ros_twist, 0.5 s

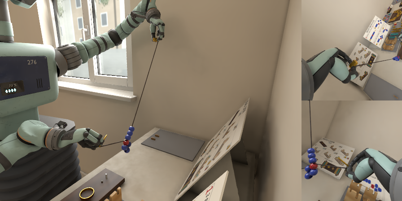R 391 -9 971, 63 46 -63, 75 -13 65, 0, tips 15 32 91, 16 42 92, 6 38 52. L 462 320 1289, 3 -10 -100, -78 62 -8, 1, tips 15 -30 90, 16 -49 91, 5 -37 53. Base. Camera 686 -384 1242, -33 91 -27, 94 34 0

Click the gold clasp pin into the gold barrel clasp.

right_twist: {linear: {x: 0.027, y: 0.121, z: -0.019}, angular: {x: -0.06, y: -0.02, z: 0.00}}
right_gripper: {position: 0.000}
right_thumb: {thumb_x: 0.000, thumb_y: 0.000, thumb_z: 0.000}
right_index: {index_x: 0.000, index_y: 0.000, index_z: 0.000}
right_middle: {middle_x: 0.000, middle_y: 0.000, middle_z: 0.000}
left_twist: {linear: {x: -0.006, y: -0.029, z: -0.117}, angular: {x: 0.09, y: 0.04, z: 0.30}}
left_gripper: {position: 0.000}
left_thumb: {thumb_x: 0.000, thumb_y: 0.000, thumb_z: 0.000}
left_index: {index_x: 0.000, index_y: 0.000, index_z: 0.000}
left_middle: {middle_x: 0.000, middle_y: 0.000, middle_z: 0.000}
cmd_vel: {linear: {x: 0.000, y: 0.000}, angular: {z: 0.000}}
